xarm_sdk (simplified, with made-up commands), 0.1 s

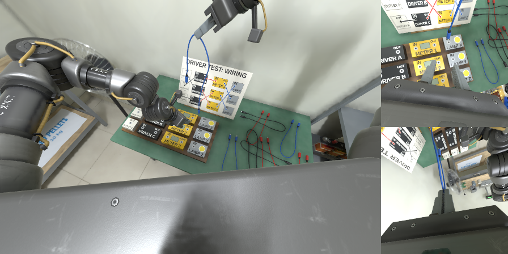R 523 -70 548, 43 56 -71, -80 60 0, 3. L 452 -7 217, 34 -43 -84, -79 -62 0, 40. Base. Camera 116 -6 733, 48 -5 -87, -9 -100 0
right.set_servo_cartesian([523.2, -70.4, 547.7, -179.6, 45.0, -126.7])
right.set_gripper_position(22)
left.set_servo_cartesian([452.3, -6.6, 217.1, -179.9, -33.0, -51.8])
left.set_gripper_position(309)
base.move(0.0, 0.0, 0.0)

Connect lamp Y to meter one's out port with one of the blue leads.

right.set_servo_cartesian([523.3, -70.6, 547.8, -179.7, 45.0, -126.7])
right.set_gripper_position(0)
left.set_servo_cartesian([464.5, -20.5, 199.6, -180.0, -33.0, -51.7])
base.move(0.2, 0.0, 0.0)
